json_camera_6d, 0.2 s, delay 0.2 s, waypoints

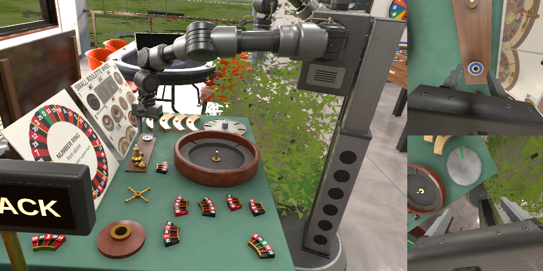R 219 -313 1180, -6 89 45, 37 -40 84, 110. L -222 -12 1144, -6 89 45, -95 -19 24, 56. Base. Camera 557, 6 -89 -45
{"right": {"position": [0.219, -0.313, 1.180], "rotation": [-0.928, -0.218, 0.303, 0.368, -0.396, 0.841], "gripper": 0.110}, "left": {"position": [-0.222, -0.012, 1.144], "rotation": [-0.295, 0.413, -0.862, -0.953, -0.187, 0.237], "gripper": 0.056}, "base": [0.000, 0.000, 0.000]}

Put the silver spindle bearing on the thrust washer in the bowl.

{"right": {"position": [0.220, -0.313, 1.180], "rotation": [-0.928, -0.218, 0.303, 0.368, -0.396, 0.841], "gripper": 0.110}, "left": {"position": [-0.224, 0.004, 1.153], "rotation": [-0.309, 0.408, -0.859, -0.949, -0.191, 0.251], "gripper": 0.056}, "base": [0.000, 0.000, 0.000]}
